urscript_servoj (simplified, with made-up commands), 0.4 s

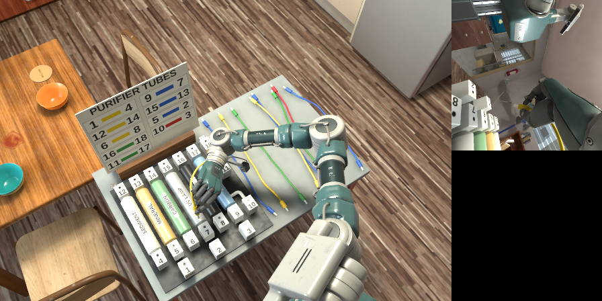R joints 58 68 -81 90 -8 79 35, 435 -165 962, 18 85 -50, -56 50 66, 0, tips 16 37 123, 16 58 125, 7 45 63, -10 42 56, -22 42 51. Torso joints 689. Base. Camera 131 190 2092, 25 -43 -87, -87 -49 -1
servoj([1.0177, 1.1917, -1.4118, 1.5636, -0.1372, 1.3809, 0.6062])
rq_move(255)
set_thumb([0.016, 0.037, 0.123])
set_index([0.016, 0.058, 0.125])
set_middle([0.007, 0.045, 0.063])
set_ring([-0.010, 0.042, 0.056])
set_little([-0.022, 0.042, 0.051])
set_torso([0.689])
set_base([0.000, 0.000, 0.0000])

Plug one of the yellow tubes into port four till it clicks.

servoj([1.0658, 1.1589, -1.4035, 1.7549, -0.3521, 1.0030, 0.5741])
set_thumb([0.018, 0.059, 0.114])
set_index([0.020, 0.036, 0.115])
set_ring([-0.011, 0.042, 0.056])
set_little([-0.021, 0.041, 0.052])
set_base([0.000, 0.000, 0.0003])
